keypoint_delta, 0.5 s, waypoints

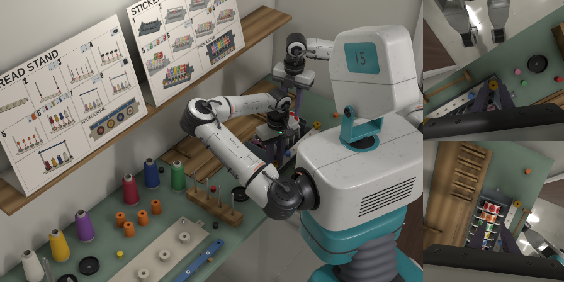R 242 1252 1582, 0 100 0, 88 0 -48, 36. L 178 1333 1407, 0 100 0, -89 0 -46, 24. Base. Camera 1382, -1 66 75, 100 2 0

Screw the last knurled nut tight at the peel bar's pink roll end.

R500500500 L500500499523500531478500469 B500500500
